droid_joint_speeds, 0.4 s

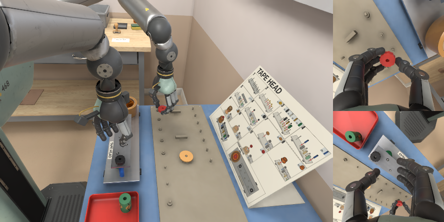R joints 127 31 -113 129 -69 22 51, 407 -121 146, 1 0 -100, -70 71 -1, 39, tips 0 -29 145, 23 27 147, 0 28 147, -23 27 146. L joints 114 17 -122 90 -65 23 121, 572 99 80, 0 -1 -100, -76 65 0, 32, tips 0 24 145, 23 -17 146, 0 -26 147, -23 -16 146. Torso joints 712. Base. Camera 475 -539 583, 14 77 -63, 99 -12 7

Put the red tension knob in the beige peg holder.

[0.00, 0.00, 0.00, 0.01, 0.00, 0.00, 0.01, 0.69, 0.000, 0.000, 0.000, 0.000, 0.000, 0.000, 0.000, 0.000, 0.000, 0.000, 0.000, 0.000, -0.28, -0.36, -0.20, -0.71, 0.16, 0.13, -0.66, 0.86, 0.000, 0.013, 0.005, 0.000, -0.008, 0.003, 0.000, -0.006, 0.000, 0.000, -0.008, 0.003, 0.000, 0.000, 0.000, 0.000]
